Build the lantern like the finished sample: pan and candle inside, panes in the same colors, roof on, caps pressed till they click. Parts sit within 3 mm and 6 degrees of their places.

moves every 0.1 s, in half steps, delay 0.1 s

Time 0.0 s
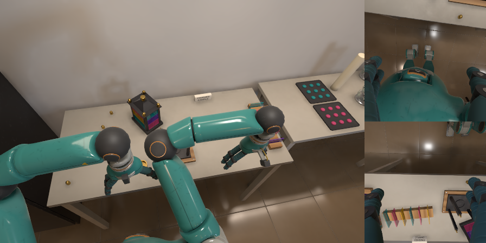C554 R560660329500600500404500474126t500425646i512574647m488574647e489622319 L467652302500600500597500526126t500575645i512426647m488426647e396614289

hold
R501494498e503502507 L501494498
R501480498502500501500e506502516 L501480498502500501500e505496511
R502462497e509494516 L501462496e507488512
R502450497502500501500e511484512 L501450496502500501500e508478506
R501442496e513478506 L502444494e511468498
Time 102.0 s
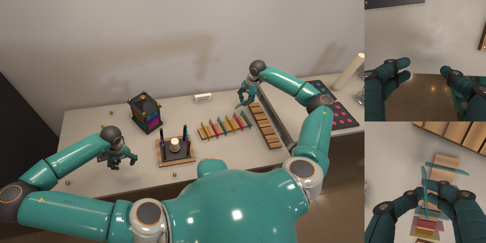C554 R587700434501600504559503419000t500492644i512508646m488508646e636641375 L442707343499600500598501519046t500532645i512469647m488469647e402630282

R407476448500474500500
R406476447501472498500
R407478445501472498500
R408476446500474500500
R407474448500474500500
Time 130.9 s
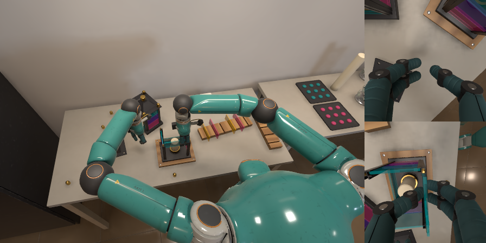C554 R507694367504600498519497402000t500492644i512508646m488508646e579638366 L455707375500600500564500424013t500516645i512486646m488486646e444640301

R502542497523500506500
R501544496524500504500
R501544496526500505500
R502544494526500505500
R502542494524502507500
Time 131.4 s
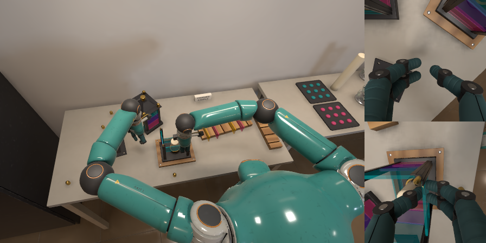C554 R507705366500598520519519404000t500491645i512507645m488507646e581640367 L455707375500600500564500424013t500516645i512486646m488486646e444640301

R501544496523502506500
R501554496518500502500i500481490m500479489
R499560497512500501500
R498552499
R500534500502500501500t500529483m500480490
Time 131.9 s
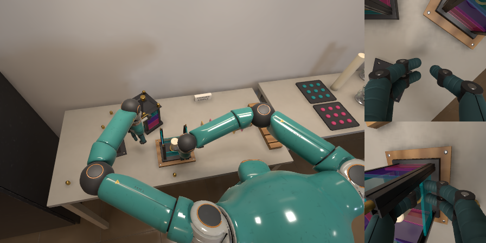C554 R507718366496593537517537409000t500489646i512506645m488506645e578644365 L455707375500600500564500424013t500516645i512486646m488486646e444640301

R500518500
hold
hold
hold
Rt500516492i500491496m500490495 Lt500501500i500499500m500498500
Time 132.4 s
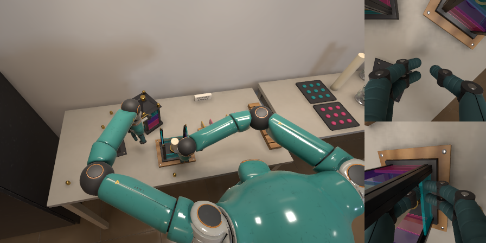C554 R507722366496593537517537409000t500489646i512505645m488506645e578647365 L455707375500600500564500424013t500516645i512486646m488486646e444640301

Rt500501500i500499500m500499500
Rt500499500i500501500m500501500
Rt500498499i500503500m500503500
R502504501t500498499i500505500m500505500
Rt500498499
Rt500498500
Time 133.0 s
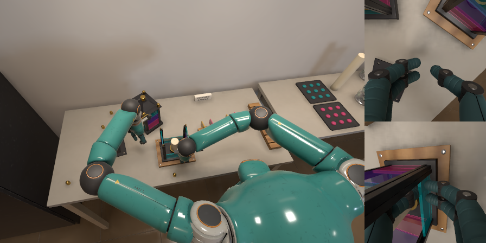C554 R507723366496593537517537409005t500486646i512508645m488508645e578647365 L455707375500600500564500424015t500517645i512485646m488484646e444640301

Rt500499500m500502501
Ri500503501m500502501
Rm500503501
R499486497t500501500i500503502
R499464497498500499500i500502501
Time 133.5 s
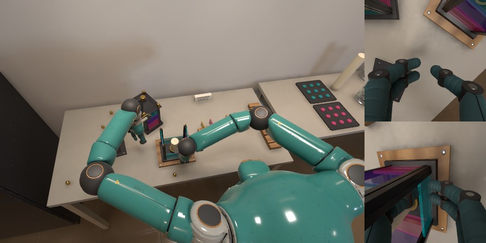C554 R507723366496593537517538409011t500484646i512512645m488513646e578647365 L455707375500600500564500424015t500517645i512485646m488484646e444640301

R502438494492500497500
R505414489483502496500
R503398488481510499500
R500392493484520502500
R501394498489530502500 L500488500500496500500
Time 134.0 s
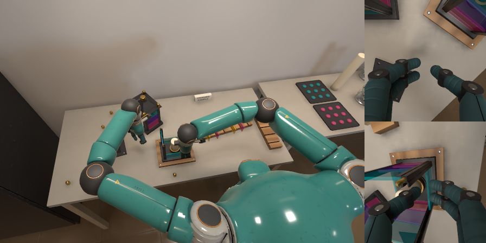C554 R508702363498596527513527405011t500485646i512514646m488514646e580638367 L455706375500600500564500424015t500517645i512485646m488484646e444640301

R505398503492534502500 L502464501500490500500e502478501
R516418513493536503500 L507440507500480500500
R531444523495538504500 L517424518500472500500
R546476535495538504500 L533430534500466500500
R561506545492538504500 L549448552500464500500
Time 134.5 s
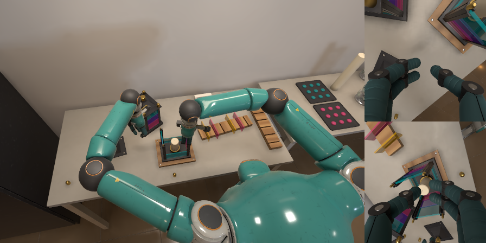C554 R512681366503598521480521404011t500485646i512514646m488514646e583626368 L458693378500600501576500435015t500517645i512485646m488484646e445635303

R573532553492536504500 L564478566500464500500
R579544558493536503500 L573502575499466502500
R581546559493536503500 L577516575499468502500
R581548559493536503500 L581522573500468500500
R581548559495536504500 L587526565500468500500
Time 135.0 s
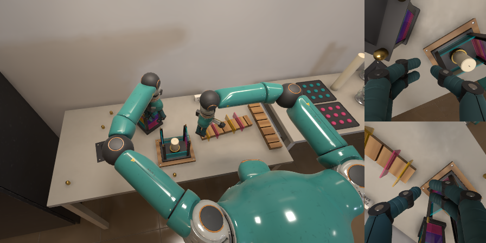C554 R533690380504599513448513416011t500485646i512514646m488514646e602631380 L476691396500600500593500463015t500517645i512485646m488484646e456635321

R581548559494536506500 L592528556502468501500
R581546559492536504500 L596526547502470501500
R582548557493536503500 L599526535502470501500
R582548557493536503500 L603526525503468499500
R581548559495536504500 L607526516501468498500
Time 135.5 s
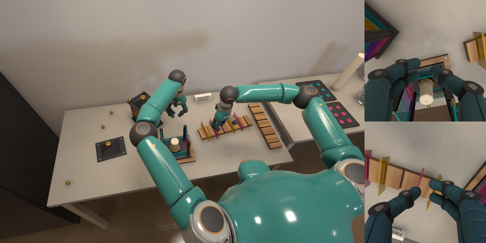C554 R555703396503600506423506437011t500485646i512514646m488514646e625639386 L502698408500600500600500491015t500517645i512485646m488484646e472639338

R579546558495536504500 L607526509500470500500
R578544556495534504500 L607524506500470500500
R566538549495530504500 L600532504500470500500
R549528535496522502500 L587550503500468500500
R529518522497512501500 L561558502500472500500
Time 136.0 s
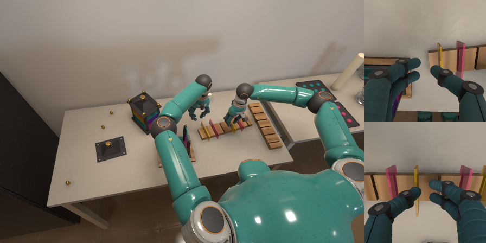C554 R575714410500600500407500463011t500485646i512514646m488514646e644646385 L530706410500600500598500520015t500517645i512485646m488484646e488643347

R513508509500506500500 L528554502503478499500
L507536500503488499500
L501518498500496500500
hold
hold
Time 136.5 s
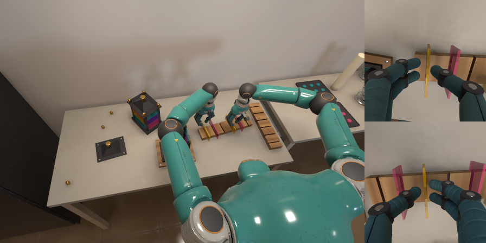C554 R577716411500600500406500467011t500485646i512514646m488514646e647648385 L536716410500600500594500533015t500517645i512485646m488484646e494649349

hold
L504510498
L511520495
L511528495
L504530498
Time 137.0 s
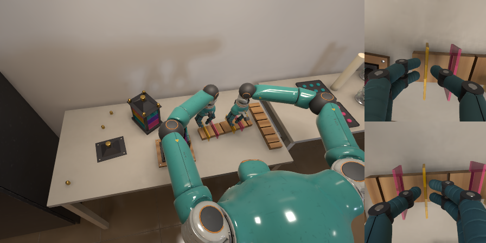C554 R577716411500600500406500467011t500485646i512514646m488514646e647648385 L538719409500600500594500533015t500517645i512485646m488484646e495650349

L500530500
L500524500
L500514500
hold
hold
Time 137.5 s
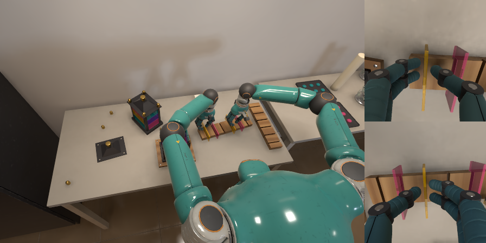C554 R577716411500600500406500467011t500485646i512514646m488514646e647648385 L538724409500600500594500533015t500517645i512485646m488484646e495654349

hold
Lt500495500i500505500m500504500
L499498502
Lt500495500m500504500
Lt500495500i500505500m500505500
Lt500495500i500505500
L500496500t500495500i500505500m500505500
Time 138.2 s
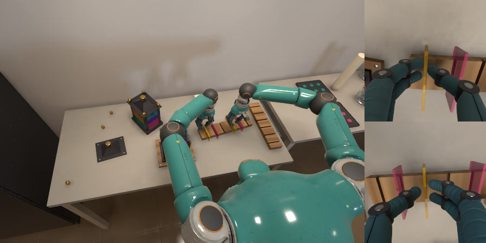C554 R577716411500600500406500467011t500485646i512514646m488514646e647648385 L538724409500600500594500533005t500511646i512490647m488489646e495654349

L500478500t500500499i500500499m500505500
L500456500t500489495i500509496m500508497
L500430500t500478487i500517491m500516491
L498412499t500470481i500523488m500521487
L500398500m500521488
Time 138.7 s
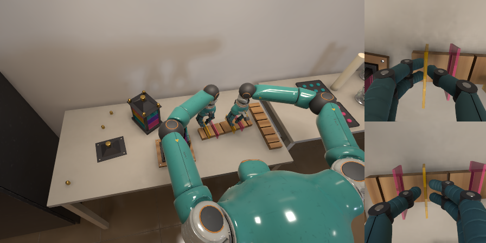C554 R577716411500600500406500467011t500485646i512514646m488514646e647648385 L538715409500600500594500533000t500509645i512492646m488492647e494649349

L500394500t500472483
L494394498501506498500t500473483
L490400493501516498500
L482422488500526500500
L476448486500532500500
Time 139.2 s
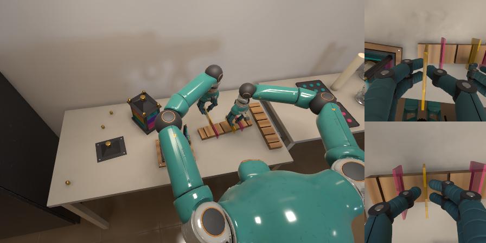C554 R577716411500600500406500467011t500485646i512514646m488514646e647648385 L536688409501600501596499528000t500508645i512492646m488492646e492634348

L472474484501536498500
L472488484501536498500
L474496485501536498500
L474496485500536500500
L472498484500538500500
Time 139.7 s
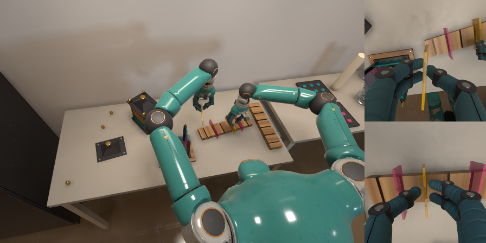C554 R577716411500600500406500467011t500485646i512514646m488514646e647648385 L529680405502600502600498496000t500508645i512492646m488492646e484631344

L472496484501538498500e469494482
L474496485501536498500
L474494485503536499500
L474496485501536498500
L472496484501536498500
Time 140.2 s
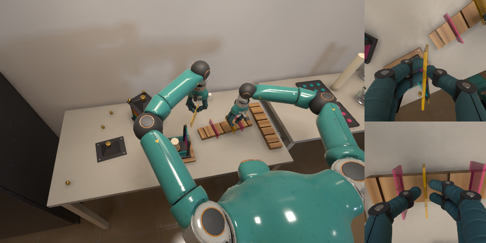C554 R577716411500600500406500467011t500485646i512514646m488514646e647648385 L522679401503600503592498462000t500508645i512492646m488492646e476630339

L472496484501536498500
L472496484503536499500
L474496485500536500500
L474496485500536500500
L474496485501536498500
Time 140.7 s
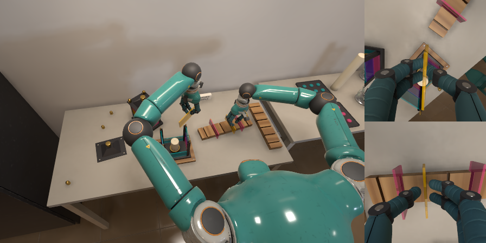C554 R577716411500600500406500467011t500485646i512514646m488514646e647648385 L515678397505600503574498433000t500508645i512492646m488492646e469631334

L472496484501536498500
L472494484503538499500
L474496485503538499500
L474496485501536498500
L474496485500536500500
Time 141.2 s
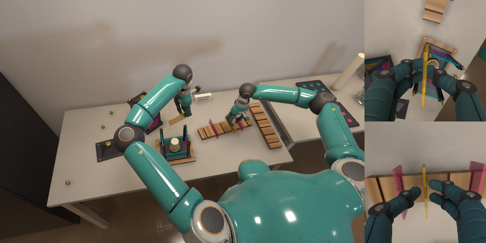C554 R577716411500600500406500467011t500485646i512514646m488514646e647648385 L508677393507600503547500412000t500508645i512492646m488492646e463632329

L474498485501536498500
L476502486501532498500
L484518492500522500500
L492530497500512500500
L498524499500504500500
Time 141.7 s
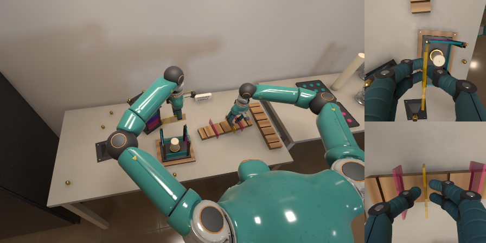C554 R577716411500600500406500467011t500485646i512514646m488514646e647648385 L501677389509600502520500402000t500508645i512492646m488492646e458633325

hold
hold
hold
R499518502t500498500i500502500m500502500 L501512498507498507500
R498534503500498500500 L504524498514496512500
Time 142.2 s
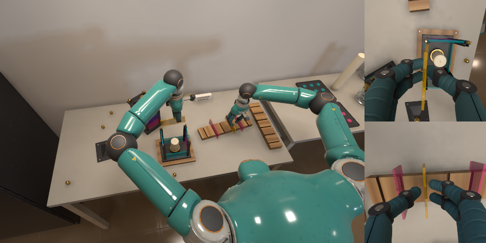C554 R577716411500600500406500467011t500485646i512514646m488514646e647648385 L501680389509600502518500402000t500508645i512492646m488492646e458635324

R499540502 L504528498512498508500
R498532499 L501524498505500503500
R500520500 L498518499
L500514500
L500510500
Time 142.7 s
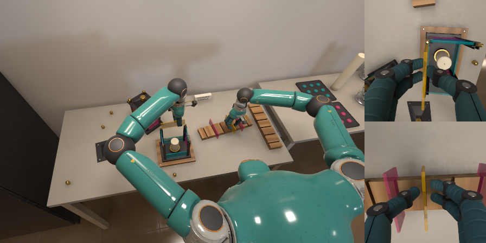C554 R577724412500600500406500466015t500483646i512516646m488515646e646652385 L501687389503600509519509402000t500508645i512492646m488492646e456637323

L498508499
L497506501501498503500
L497508501498498506500t500474484i500523488m500522488
L502508501497500508500
L502508501497500508500
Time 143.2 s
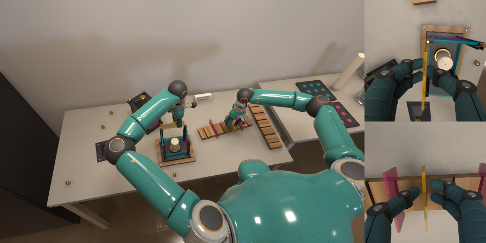C554 R577724412500600500406500466015t500483646i512516646m488515646e646652385 L501689389501600509520509402000t500508645i512492646m488492646e457637323

L503510499498500506500
L504512501498500506500
hold
L502502501
R500500500 L500500500
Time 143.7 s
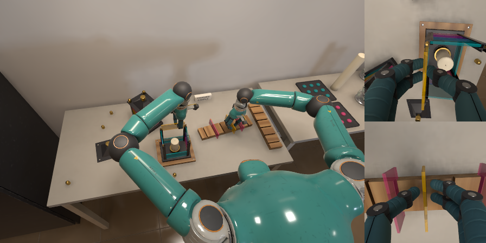C554 R577724412500600500406500466015t500483646i512516646m488515646e646652385 L502691389495600507519508402000t500508645i512492646m488492646e459638325

hold
Rt500505500i500496500m500497500 L500502500
Rm500496500 L500518500
Rt500505500i500495500 L500536500
Rt500506500i500495500m500496500 L500552500
Rt500505500i500495500m500496500 L500558500
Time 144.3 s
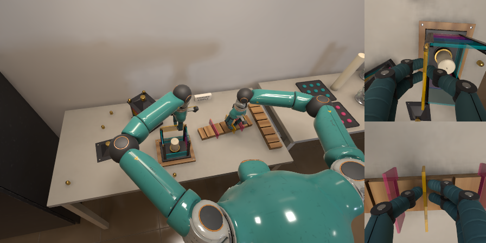C554 R577724412500600500406500466006t500488646i512511646m488512646e646652385 L502697389495600507519508402000t500508645i512492646m488492646e458640325

Rt500505500i500495500m500496500 L500560500
R500496500t500500499i500500499m500496501 L500554500
R501480498t500507497i500495498m500497499 L498540499502500501500
R500460500t500518490i500487493m500488494 L499526502
R500438500t500528483i500479490m500481489 L500512500
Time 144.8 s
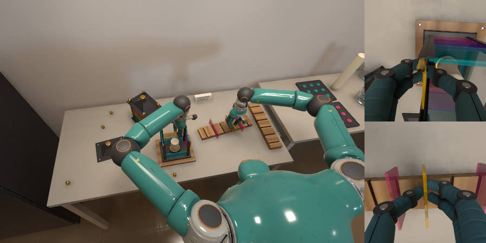C554 R577721412500600500406500466001t500491646i512509646m488509647e646651385 L502710389495600508519509402000t500508645i512492646m488492646e458647325

R500426500t500529481i500477488m500478487
R500434500t500528482m500479488
R500452500t500527483
R500474500
hold
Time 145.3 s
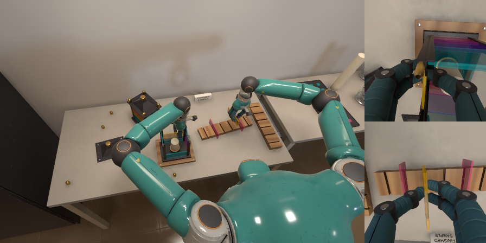C554 R577705412500600500406500466000t500493645i512508646m488509646e647643385 L502711389495600508519509402000t500508645i512492646m488492646e458648325

hold
hold
R488494489500494500500 Lt500486493i500512494m500512494
R473486475500486500500 Lt500499500i500501500m500501500
R459478461498476499500 Lt500501500i500499500m500499500
R448472451497470501500 L500496500t500502500i500497500m500497500
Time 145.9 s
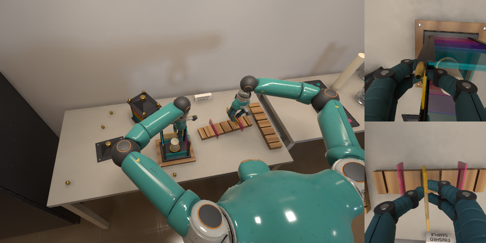C554 R574704409500600500408500462000t500493645i512508646m488509646e645642385 L502711389495600508519509402000t500509645i512492646m488492646e458648325

R440468446497466501500 L500482500t500503499i500497499m500497499
R439466443497464501500 L500460500498498499500t500505500i500495500m500495500
R439466443497464501500 L494436501498490499500t500505500i500495500
R441468444497464501500 L483424503497480498500e499456497
R437468446497464501500 L458428508498474496500
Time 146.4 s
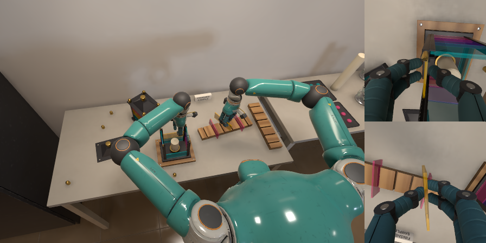C554 R559695395501600498424499435000t500493645i512508646m488509646e633639386 L501703389495600507522508403011t500514645i512486646m488486646e458644325

R435466450497466501500 L432442512498472496500m500499500
R433468453497466501500 L415454513496472495500
R430468458497464501500 L412458516496474495500
R429468462497464501500 L412458516497474498500
R428468464497466501500 L413458515497474498500
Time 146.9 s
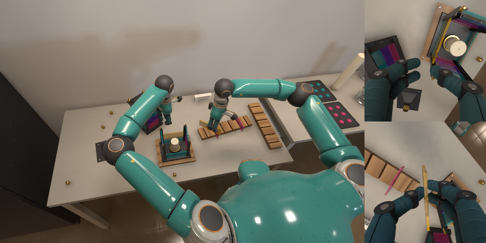C554 R541687382502600495449497414000t500493645i512508646m488508646e615634384 L484688392498600503546504411014t500516645i512485646m488485646e456636322

R427466466498466499500 L416460514497474498500
R423466468499464502500 L423464514498476499500
R422468470499464502500 L442472512498482499500
R423470471497464501500 L461482508498488499500
R427474473497464501500 L481490504
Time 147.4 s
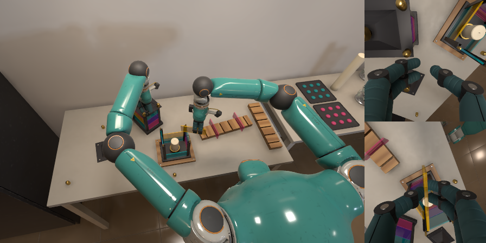C554 R521678373504600494480495402000t500493645i512508646m488508646e593629375 L463678396500600500564500423014t500516645i512484646m488485646e457632323

R432482476499466502500
R447504482499468502500
R466526487499468502500
R483536496499476502500m500478488
R493532500500484500500
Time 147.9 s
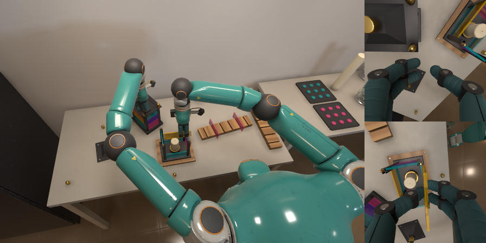C554 R505677367506600493511492401000t500493645i512508646m488508646e576629361 L461676397500600500566500425014t500516645i512484646m488485646e458631323

R497518501500492500500 L500500500
hold
hold
hold
R500512500
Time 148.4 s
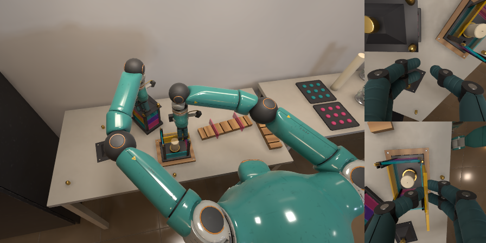C554 R505681367507600493519492402000t500493645i512508646m488508646e574631360 L461676397500600500566500425014t500516645i512484646m488485646e458631323

R500522500
R500524500
R500522500
R501518498
R501514498
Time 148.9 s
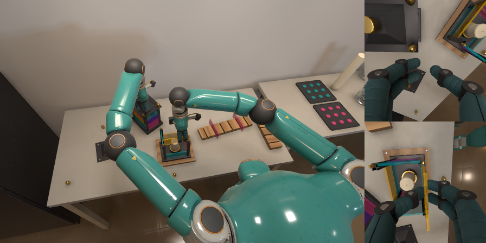C554 R505686367507600493519492402000t500493645i512508646m488508646e575633361 L461677397500600500566500425014t500516645i512484646m488485646e458631323

R500510500
R497508501
R497506501501500503500
R498508499499500504500t500526484m500478487
R502508501498500506500
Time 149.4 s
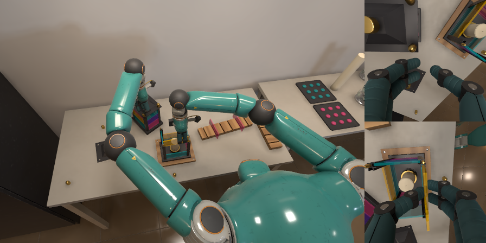C554 R504689367506600493519493402000t500493645i512508646m488508646e575635362 L461676397500600500566500425014t500516645i512484646m488485646e458631323

R503508499497500508500
R504510501499500509500
R504512501498500506500
hold
R500502500499500502500
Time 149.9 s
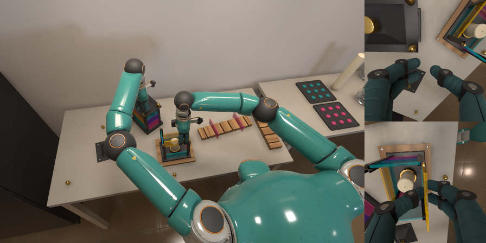C554 R505692367500600492519492402000t500493645i512508646m488508646e580637366 L461677397500600500566500425014t500516645i512484646m488485646e458631323

hold
hold
R502518501503500499500
R500538500506500502500
R501552498509500501500
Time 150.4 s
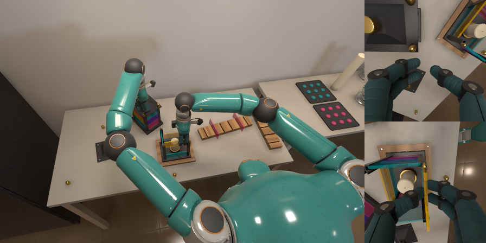C554 R505694367499600493519493402000t500493645i512508646m488508646e580638367 L461676397500600500566500425014t500516645i512484646m488485646e458631323

R501556498511500502500
R501560498508500503500
R500556500504500501500
R500542500
R499526502
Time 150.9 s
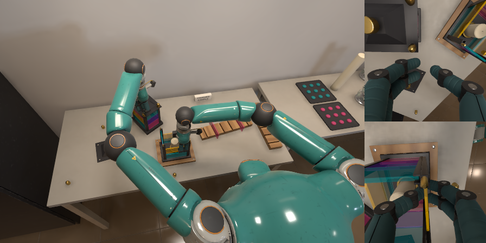C554 R505709367498600499520500402000t500493645i512508646m488508645e581645368 L461677397500600500566500425014t500516645i512484646m488485646e458631323

R499512502502500501500
R500504500
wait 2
Rt500520489i500483492m500483491
Rt500507497i500494498m500494498
Rt500499500i500501500m500501500
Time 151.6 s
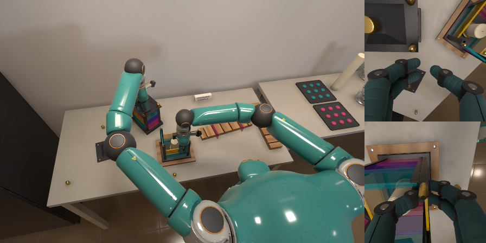C554 R505711367498600500520500402000t500493645i512508646m488508645e581647368 L461676397500600500566500425014t500516645i512484646m488485646e458631323

Rt500498500i500502500m500502500
Rt500497500i500503500m500503500
Rt500497500i500504500m500504500
Rt500494500i500505500m500505500
Rm500503500
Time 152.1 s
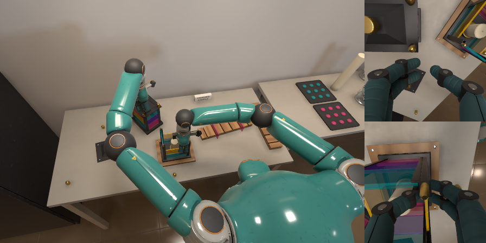C554 R505711367498600500520501402006t500489645i512512646m488512646e581647368 L461677397500600500566500425014t500516645i512484646m488485646e458631323

hold
Rm500501501
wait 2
R500496500
R500478500500502500500
R500454500500504500500
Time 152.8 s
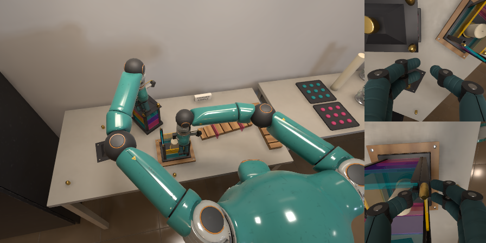C554 R505711367498600500520500402015t500484645i512516646m488516647e581647368 L461676397500600500566500425014t500516645i512484646m488485646e458631323

R500426500500514500500
R501406503498526499500
R505400503498532499500
R513406506498534499500
R528430516499536497500
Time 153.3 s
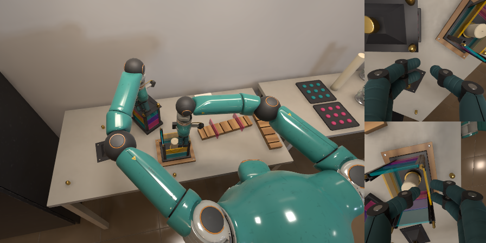C554 R505691367498600500503500400015t500484645i512516646m488516647e582635368 L461676397500600500566500425014t500516645i512484646m488485646e458631323

R546458528499536497500 L504502501500498500500
R564494540498536499500 L519508503500492500500
R578520549500536500500 L539516509500486500500
R585536552500534500500 L564528516500476500500
R585538552498532499500e585528542 L580536517502468501500
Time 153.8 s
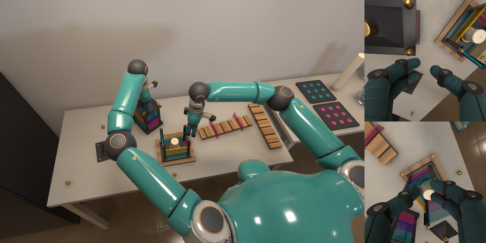C554 R519683375498600501470500405015t500484645i512516646m488516647e595631376 L465678398500600500570500428014t500516645i512484646m488485646e458632324

R587540550498532499500 L589540518502466501500
R585540552499532497500 L592540520500464500500
R585540552499534497500 L595540520500464500500
R585542552498534499500 L593542519500464500500
R585540552500532500500 L590542519500462500500
